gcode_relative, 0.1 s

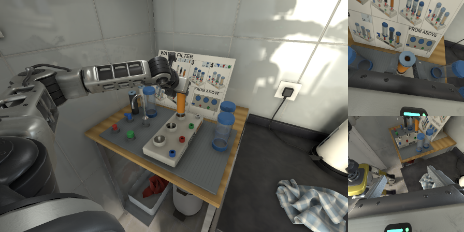R 387 -192 1177, 5 80 -59, 100 0 7, 110. L 558 401 1031, 74 17 -65, 22 -98 0, 34. Base. Head 41 35. Camera 107 57 1308, 62 53 -58, 65 -76 0

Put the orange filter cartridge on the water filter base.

T2 G91 G1 X0.0 Y-0.5 Z-5.0 A0.0 B0.0 C0.0 S0.0
